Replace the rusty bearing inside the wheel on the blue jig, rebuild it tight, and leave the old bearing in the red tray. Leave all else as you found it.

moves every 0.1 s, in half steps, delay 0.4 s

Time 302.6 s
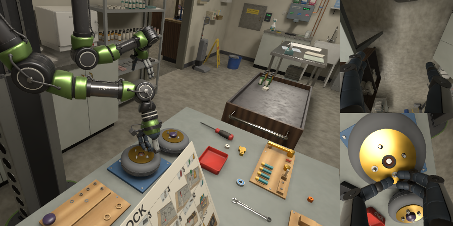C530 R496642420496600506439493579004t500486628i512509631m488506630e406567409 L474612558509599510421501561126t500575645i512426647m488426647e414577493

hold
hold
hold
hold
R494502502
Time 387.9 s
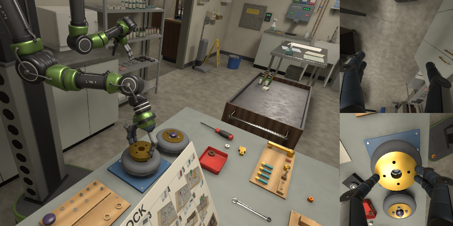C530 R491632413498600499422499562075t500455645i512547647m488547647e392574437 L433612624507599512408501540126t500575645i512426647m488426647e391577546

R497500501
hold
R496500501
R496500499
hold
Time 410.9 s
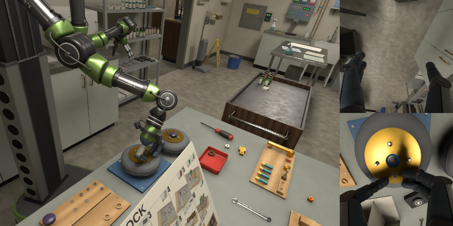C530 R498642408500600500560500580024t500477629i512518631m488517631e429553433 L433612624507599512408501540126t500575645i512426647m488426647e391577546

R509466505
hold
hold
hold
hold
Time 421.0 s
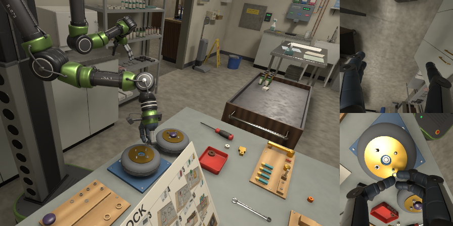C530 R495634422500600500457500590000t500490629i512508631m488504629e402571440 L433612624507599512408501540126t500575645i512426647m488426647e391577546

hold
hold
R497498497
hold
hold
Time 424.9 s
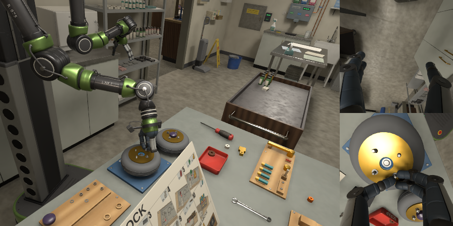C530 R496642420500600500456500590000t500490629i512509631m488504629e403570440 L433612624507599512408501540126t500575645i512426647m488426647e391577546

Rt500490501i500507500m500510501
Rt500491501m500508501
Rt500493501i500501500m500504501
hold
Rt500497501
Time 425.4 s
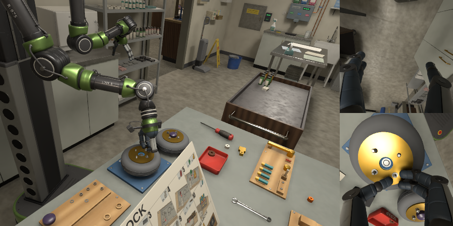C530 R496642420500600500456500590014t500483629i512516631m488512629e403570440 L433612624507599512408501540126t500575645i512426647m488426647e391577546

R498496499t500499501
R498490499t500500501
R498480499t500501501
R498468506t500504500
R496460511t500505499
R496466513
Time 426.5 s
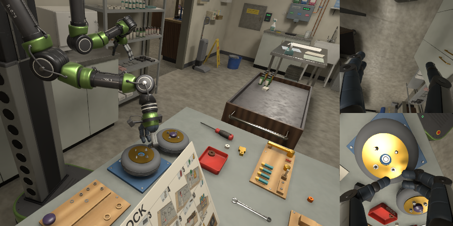C530 R496636422500600500456500590021t500480629i512519631m488518630e402571440 L433612624507599512408501540126t500575645i512426647m488426647e391577546

R487472483500508500500t500503498i500496498m500497499
R465470457500514500500t500501500i500499499m500499500
R444478432500520500500t500503499i500498499m500498499
R425488407500524500500t500500501i500500501m500499500
R412494394500524500500t500502499i500498499m500498499
R408498386500524500500t500499501i500500501m500500501
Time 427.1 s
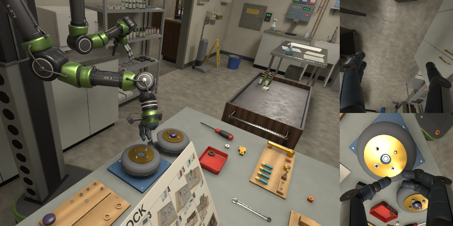C530 R495633421500600500458500591018t500482629i512517630m488517630e401571440 L433612624507599512408501540126t500575645i512426647m488426647e391577546

R406498386500524500500m500501501
R407498384500524500500t500499501
R406500386500524500500
R406502386500524500500
R410510389500524500500
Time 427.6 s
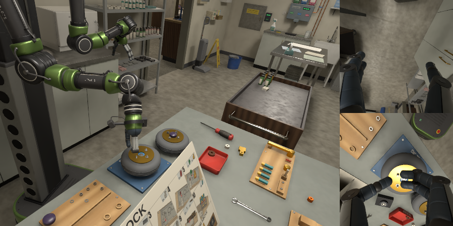C530 R481631403500600500473500596014t500484628i512515630m488515630e391574437 L433612624507599512408501540126t500575645i512426647m488426647e391577546

R423542406497524501500
R441574428497524501500
R463592459497524501500
R483588482498524499500
R495570496498520499500
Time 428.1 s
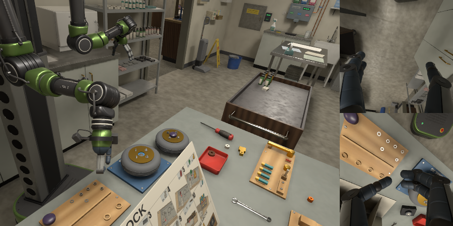C530 R461631378501600501490499600016t500483629i512516631m488516631e382576434 L433612624507599512408501540126t500575645i512426647m488426647e391577546

R497550501500516500500
R497528501
hold
R498502499
hold
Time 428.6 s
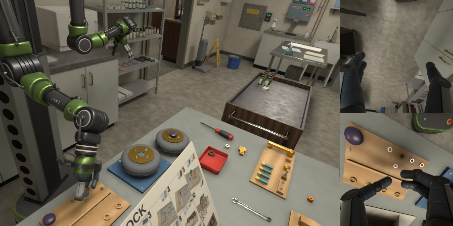C530 R454648369500600500508500600016t500483629i512516631m488516631e383576431 L433612623507599512408501540126t500575645i512426647m488426647e391577546

hold
hold
hold
R499498502
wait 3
R496508501
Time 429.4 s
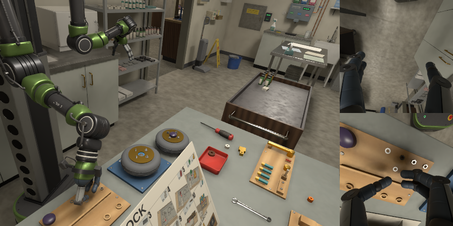C530 R454651369500600501512499599016t500483629i512516631m488516631e384575430 L433612623507599512408501540126t500575645i512426647m488426647e391577546

R494518500503500499500
R492528499
R494532498504502499500
R496530499
R496524499
R498516499
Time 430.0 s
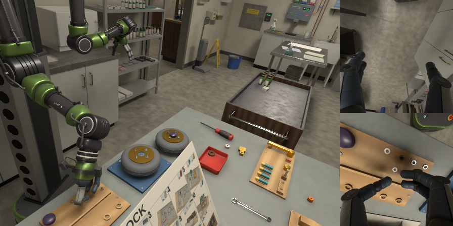C530 R453652369500600501511499599016t500483629i512516631m488516631e384575430 L433612623507599512408501540126t500575645i512426647m488426647e391577546

R498508499
hold
R499506502
Rt500499502
hold
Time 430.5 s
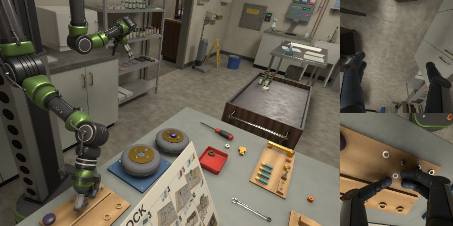C530 R453658369500600503512497599015t500483629i512516631m488516631e386575429 L433612623507599512408501540126t500575645i512426647m488426647e391577546

hold
Rt500503502i500495500m500495500
R497506503t500503501
Rt500504501i500495500m500495500
Rt500504501i500495500m500495500
Ri500495500m500495500
Rt500503502i500495500m500495500
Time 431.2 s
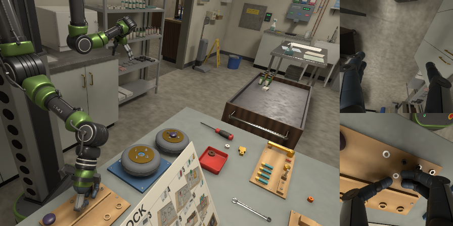C530 R453658368501600502512498599013t500485628i512515631m488515631e386575429 L433612624507599512408501540126t500575645i512426647m488426647e391577546

Ri500497500m500495500
Rt500501499i500498498m500499499
Rt500502498i500497497m500500498
hold
Rt500503499i500495498m500499499
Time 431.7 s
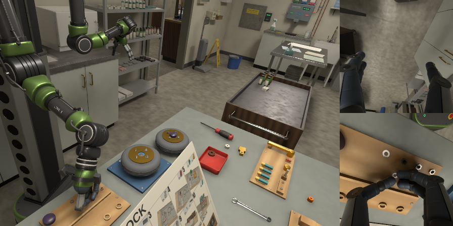C530 R453658368501600502512498599001t500490629i512509631m488507631e386575429 L433612624507599512408501540126t500575645i512426647m488426647e391577547

hold
hold
hold
R495502503
R495500503
R495496503
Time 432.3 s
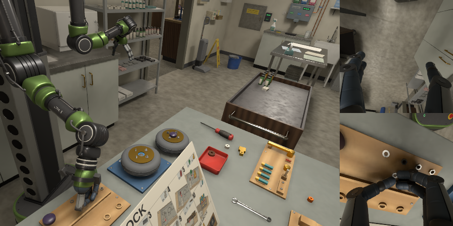C530 R453658368501600502512498599000t500490628i512509631m488505629e386575429 L433612624507599512408501540126t500575645i512426647m488426647e391577547

R497492501
R497486501
R498480499
R498474499
R498468499
R498458499
R497456501
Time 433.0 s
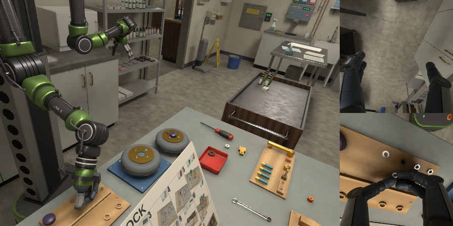C530 R453657369500600503512497599000t500490629i512509631m488505629e385575429 L433612623507599512408501540126t500575645i512426647m488426647e391578546

R497466501
hold
hold
hold
R498482499500496500500
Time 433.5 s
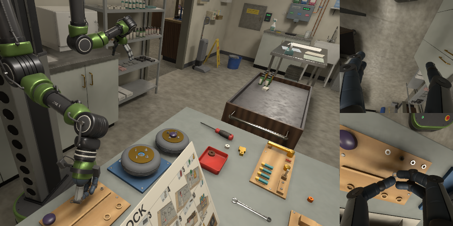C530 R453649369501600503512497599000t500490629i512509631m488505629e384575430 L433612623507599512408501540126t500575645i512426647m488426647e391577546

R499462502500490500500
R509434511498486499500
R521422528498482499500
R545434555498478499500
R566458582500476500500
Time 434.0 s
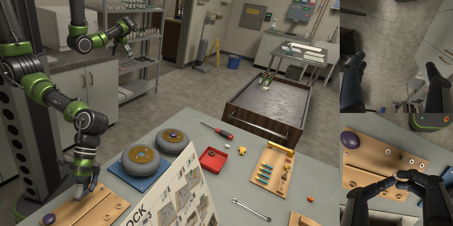C530 R453647369500600503511497599000t500490629i512509631m488505629e383575431 L433612623507599512408501540126t500575645i512426647m488426647e391577546

R584480598500476500500
R592494607500478500500
R592500607500478500500
R590500607500478500500
R580500597500478500500
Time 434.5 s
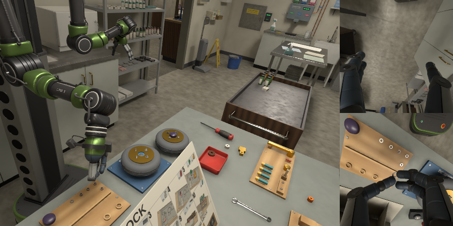C530 R461634379500600501496499600000t500490629i512509631m488505629e382576433 L432612623507599512408501540126t500575645i512426647m488426647e391577546

R571498586499478497500
R554498566499478497500
R539500548501478498500
R526498531500480500500
R515500519500484500500
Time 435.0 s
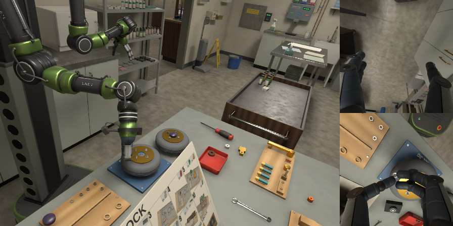C530 R480634401499600500480499598000t500490629i512509631m488505629e392574435 L433612624507599512408501540126t500575645i512426647m488426647e391577546

R507500511
hold
R500498500
hold
hold
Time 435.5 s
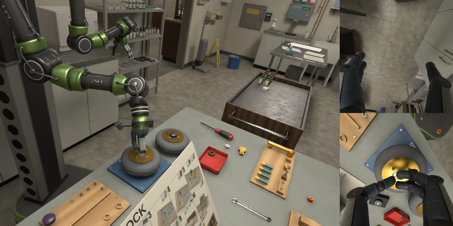C530 R488634410500600500466500594000t500490629i512509631m488505629e397573437 L433612624507599512408501540126t500575645i512426647m488426647e391577546

hold
R496508494
R495516490
R495524488
R497522491
R496518492
R497512497
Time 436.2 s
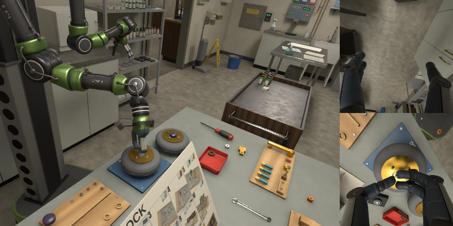C530 R489634410500600500465500594000t500490629i512509631m488505629e397572438 L433612624507599512408501540126t500575645i512426647m488426647e391577546

R498510499
R498506499
R498504499
R498504499
hold
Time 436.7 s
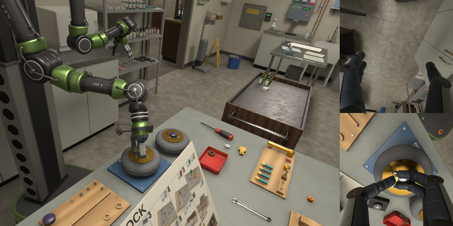C530 R488639408500600500465500594000t500490629i512509631m488505629e397572437 L433612624507599512408501540126t500575645i512426647m488426647e391577546

R498502499
R498502499
hold
hold
R498500499
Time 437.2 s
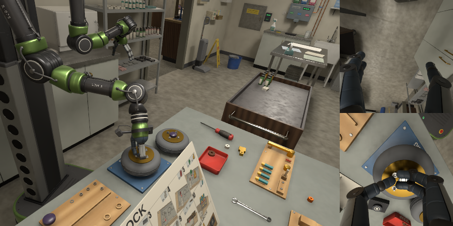C530 R488640408500600500466500594000t500490629i512509631m488505629e397572437 L433612624507599512408501540126t500575645i512426647m488426647e391577546

R498502499
R498504499
R498506499
R498506499
hold
hold
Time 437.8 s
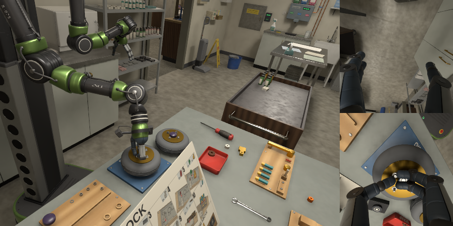C530 R488641408500600500465500594000t500490629i512509631m488505629e397572437 L433612624507599512408501540126t500575645i512426647m488426647e391577546

hold
Rt500502499i500498499
Rt500501500i500499500
Rt500498500i500502500m500502500
Rt500497500i500503500m500503500
Rt500495500i500505500m500505500
Rt500491501i500509500m500510501
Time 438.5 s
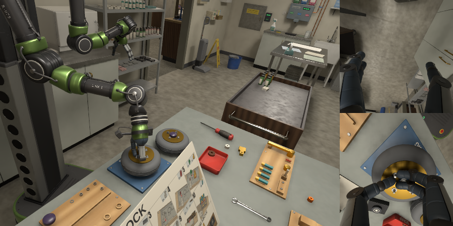C530 R488642408500600500465500594000t500490629i512509631m488505629e398572437 L433612624507599512408501540126t500575645i512426647m488426647e391577546

Rt500490500i500509499m500510501
Rt500491500i500506499m500508501
Rt500493501i500502500
Rm500502501
Ri500499500
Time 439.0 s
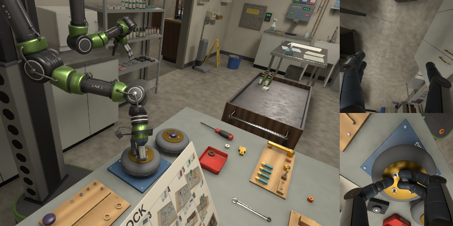C530 R488642408500600500465500594009t500486629i512513631m488510629e398572437 L433612624507599512408501540126t500575645i512426647m488426647e391577546

R498498499t500499501
R498492499t500500501
R498486499
R497474503t500502500
R499462510t500504500
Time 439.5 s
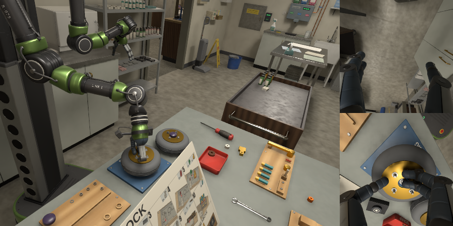C530 R488642408500600500465500594024t500476629i512519631m488518631e398572437 L433612624507599512408501540126t500575645i512426647m488426647e391577546

R498462512
R499474510
hold
hold
hold
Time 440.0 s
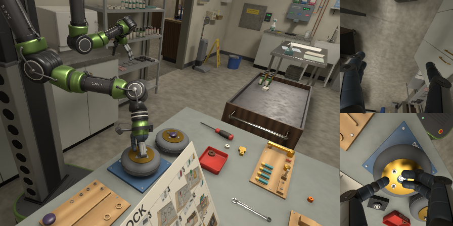C530 R488637409500600500465500594022t500479630i512518631m488518631e397572437 L433612624507599512408501540126t500575645i512426647m488426647e391577546

R494484494500512500500t500501499
R484472484500526500500t500503498i500498499m500498499
R463468465501544498500t500503500i500498500m500498500
R439476442500558500500t500502499m500498499
R416488422502566501500t500503499i500498499m500498499
R403494410500570500500t500500501i500499500m500500501
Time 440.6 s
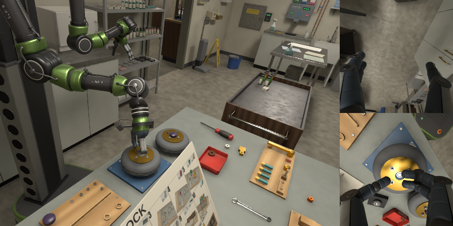C530 R488635410500600500467500594020t500480630i512518631m488518631e397573438 L433612624507599512408501540126t500575645i512426647m488426647e391577546

R397498402500570500500m500500501
R395500401500570500500t500499501
R397500402499570502500
R397500404499570502500
R397502402499570502500
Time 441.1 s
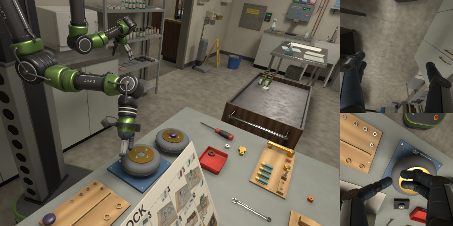C530 R476630398501600500507500600014t500484628i512516630m488515630e392574435 L433612624507599512408501540126t500575645i512426647m488426647e391577546

R400510405499570502500
R416542421499570502500
R437576442500570500500
R462592467500570500500
R482588486499568502500
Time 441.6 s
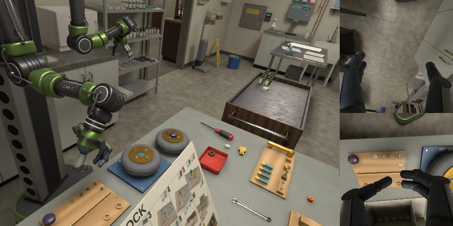C530 R454631377501600500556499583015t500483630i512516630m488516631e387575431 L433612624507599512408501540126t500575645i512426647m488426647e391577546

R493566496499558502500
R497548501499546502500
R497526501498528499500
hold
hold
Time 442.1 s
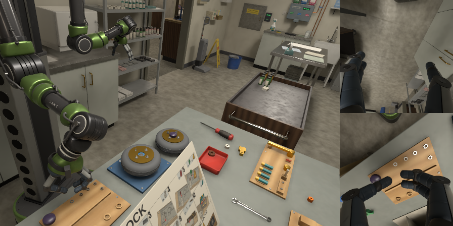C530 R441645365501600500590499544015t500483630i512516630m488516631e390573424 L433612623507599512408501540126t500575645i512426647m488426647e391577546

hold
hold
hold
R499508502501500498500
R497518503
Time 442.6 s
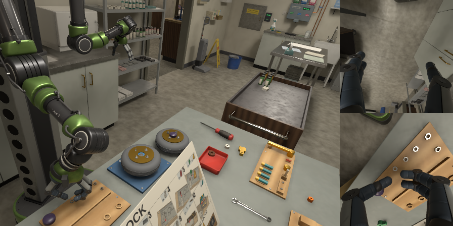C530 R441651365500600499597500524015t500483630i512516630m488516631e393571421 L433612623507599512408501540126t500575645i512426647m488426647e391577546

R496528505503500497500
R495532503503500497500
R497528501501500496500
R497522501
R497514501
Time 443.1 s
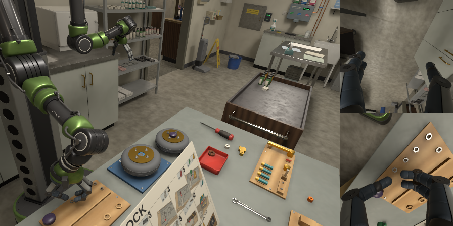C530 R441653365501600500597499524015t500483630i512516630m488516631e393571421 L433612623507599512408501540126t500575645i512426647m488426647e391577546

R497510501
hold
Rt500499501
hold
hold
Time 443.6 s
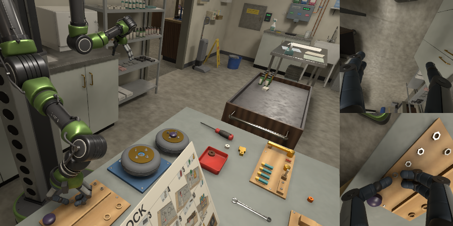C530 R441658365502600501597498524015t500483629i512516630m488516631e394571420 L433612623507599512408501540126t500575645i512426647m488426647e391577546

Rt500503501i500495500m500495499
R499506502m500495500
Rt500503501i500495500m500495500
Rt500503501i500495500m500495500
Rt500503502i500495500m500495500
Rt500503502i500495500m500495500
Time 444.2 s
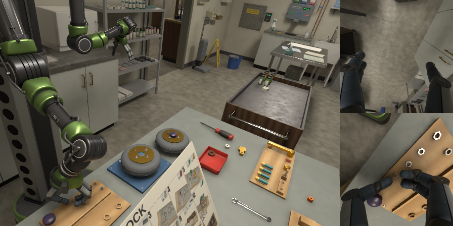C530 R441658365502600500597498524012t500485628i512514630m488514630e394571419 L433612624507599512408501540126t500575645i512426647m488426647e391577547

Rt500503502i500495500m500495500
Rt500499500i500499499m500500499
Rt500501498i500497497m500500498
hold
Rt500503499i500496498m500498499
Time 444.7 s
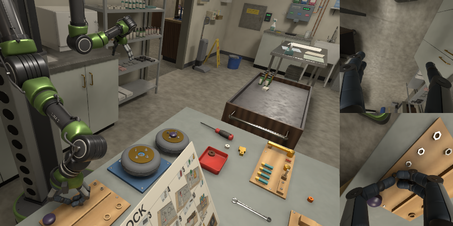C530 R441658365502600500597498524001t500489629i512508631m488507631e394571419 L433612624507599512408501540126t500575645i512426647m488426647e391577547

Rt500503500i500497499
hold
hold
hold
R499502504
R499498504
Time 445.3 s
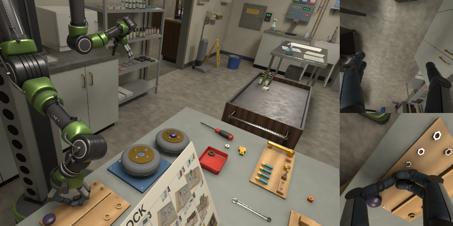C530 R441658365502600500597497524000t500489628i512508631m488505629e394571419 L433612624507599512408501540126t500575645i512426647m488426647e391577547

R497494501
R497490501
R496486499
R497480501
R497474501
R497468501
R498460499
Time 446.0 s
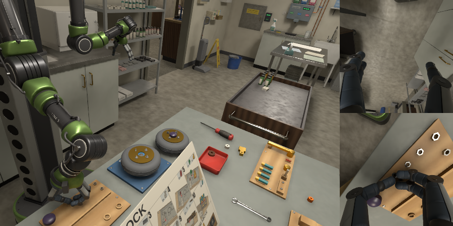C530 R441658365503600501597497524000t500489629i512508631m488504629e394571420 L433612623507599512408501540126t500575645i512426647m488426647e391578547

R498456499
R498466499
hold
hold
hold
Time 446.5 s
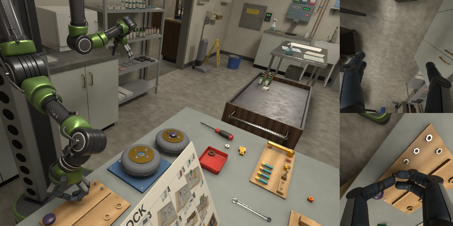C530 R441652365503600500597497524000t500489629i512508631m488504629e392572421 L433612623507599512408501540126t500575645i512426647m488426647e391577546

R499480502500494500500
R501460503498486499500
R510434514496476499500
R524422531496470499500
R550434560497464497500
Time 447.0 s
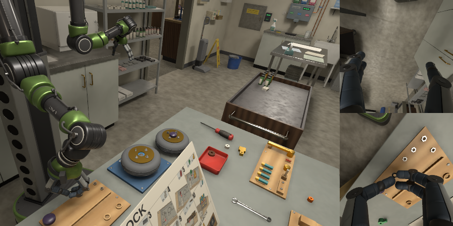C530 R441648365503600501597497524000t500489629i512508631m488504629e391572422 L433612623507599512408501540126t500575645i512426647m488426647e391577546

R573458587497462497500
R590482605499462497500
R597494609498464499500
R599500610501464503500
R597502611501462503500
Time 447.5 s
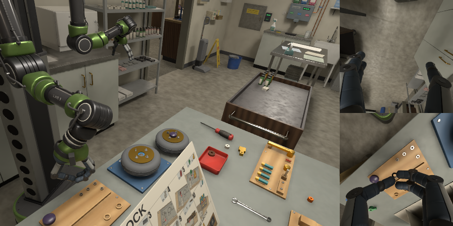C530 R447635372504600499590497543000t500489629i512508631m488504629e388574426 L432612623507599512408501540126t500575645i512426647m488426647e391577546

R597500611503462503500
R595500608503462503500
R588498600501464503500
R577498588501464503500
R558498567501462503500
